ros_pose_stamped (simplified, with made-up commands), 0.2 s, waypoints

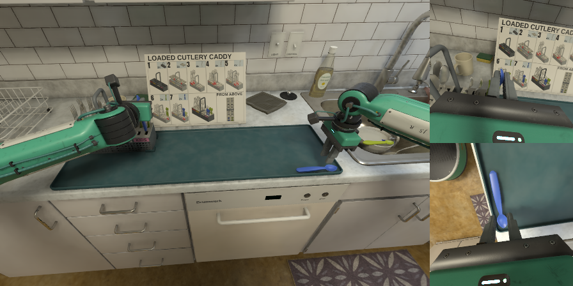R 576 -398 984, 1 0 -100, 100 1 1, 22. L 723 203 1121, 97 2 -24, 1 -100 -5, 7. Base. Head -3 41. Camera 139 -6 1446, 75 -4 -66, -6 -100 0
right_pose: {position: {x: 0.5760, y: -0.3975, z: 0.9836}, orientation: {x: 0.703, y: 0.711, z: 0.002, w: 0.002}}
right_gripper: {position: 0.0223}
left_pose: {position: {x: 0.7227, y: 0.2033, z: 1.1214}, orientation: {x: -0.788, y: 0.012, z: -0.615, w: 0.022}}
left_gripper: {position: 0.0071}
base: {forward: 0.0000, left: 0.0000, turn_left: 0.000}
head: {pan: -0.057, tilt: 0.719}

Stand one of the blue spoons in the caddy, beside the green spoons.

right_pose: {position: {x: 0.5753, y: -0.4009, z: 0.9820}, orientation: {x: 0.703, y: 0.711, z: 0.001, w: 0.002}}
left_pose: {position: {x: 0.7230, y: 0.2027, z: 1.1204}, orientation: {x: -0.788, y: 0.012, z: -0.615, w: 0.022}}
left_gripper: {position: 0.0000}
base: {forward: 0.0001, left: 0.0000, turn_left: 0.000}
